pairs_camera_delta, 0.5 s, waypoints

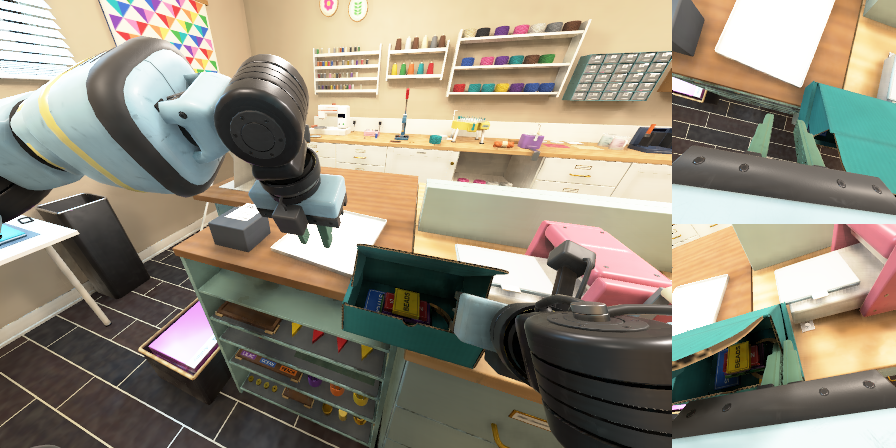R 213 128 332, 24 16 96, 94 20 -27, 2. L -33 22 366, 13 57 81, 96 14 -25, 30. Base. Head 18 30. Camera 1238, 0 -87 -50

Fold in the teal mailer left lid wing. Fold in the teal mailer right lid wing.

R: position x=+0 y=+0 z=+0 rotation rx=+0.2 ry=-0.1 rz=+0.2 grip=-2 | L: position x=+110 y=-22 z=-1 rotation rx=-21.1 ry=-2.4 rz=+6.6 | base forward=+1 left=+0 turn_left=+0.0
